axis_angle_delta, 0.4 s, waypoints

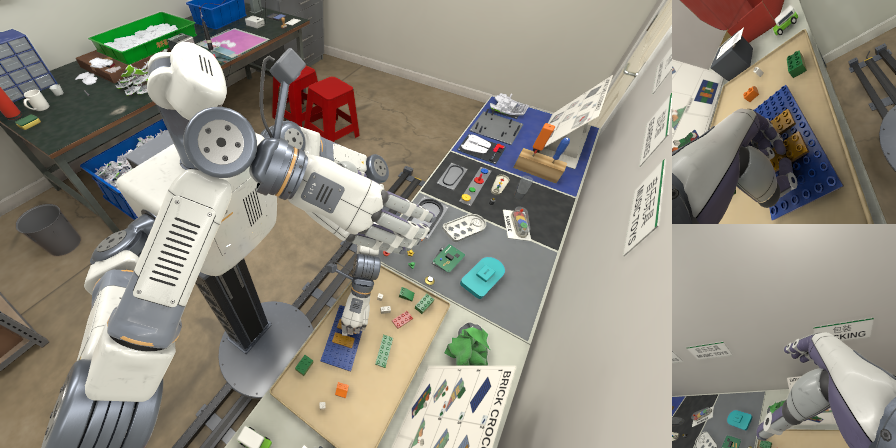R 484 7 724, 21 75 -62, 97 -24 4, 96, tips 15 -12 123, 21 106 124, 4 106 125, -13 107 122, -28 104 102. L 383 94 12, -1 0 -100, -30 96 0, 0, tips 18 -34 105, 19 -54 103, 7 -44 72, -10 -41 64, -21 -39 58. Base. Camera 610 -298 1052, -37 53 -77, 82 57 0

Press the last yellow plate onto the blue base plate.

right position: 0.0 0.0 0.0
left position: 0.0 -0.1 -0.1; rotation: 0.06 -0.95 -0.30 0.3; gripper: 0.7; thumb: 0.0 0.1 0.1; index: -0.2 -1.1 0.6; middle: 0.0 0.0 0.3; ring: 0.0 0.0 0.2; little: 0.0 0.0 0.1
base: 0.0 0.0 0.0
